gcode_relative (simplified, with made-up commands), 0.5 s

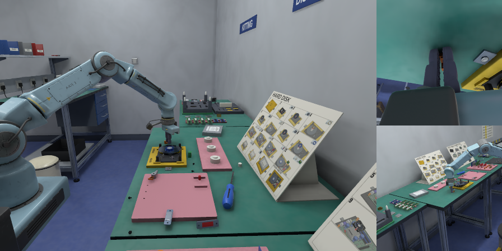R 529 -431 833, 0 0 -100, -84 -54 0, 5. Base. Camera -508 -496 1219, 96 -3 -29, -3 -100 0

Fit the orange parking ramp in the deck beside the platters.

G91 G1 X-4.5 Y0.1 Z26.2 A0.0 B0.0 C-0.6 S0.0
